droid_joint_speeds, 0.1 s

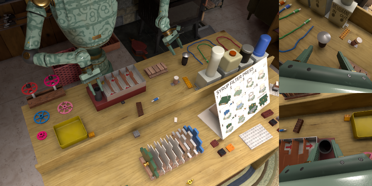R joints 36 35 -58 111 45 -91 -100, 470 -157 129, 60 7 -80, 14 -99 2, 39. L joints -7 76 -30 116 24 -58 -78, 378 456 105, 63 25 -73, 37 -93 0, 81. Torso joints 462. Base. Camera 1328 -373 1185, -54 31 -78, 48 87 1

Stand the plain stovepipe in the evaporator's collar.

[0.00, 0.00, 0.00, -0.01, 0.00, 0.00, 0.00, 0.69, 0.01, -0.01, 0.00, -0.01, 0.01, 0.00, -0.01, 0.27, 0.000, 0.000, 0.000, 0.00]
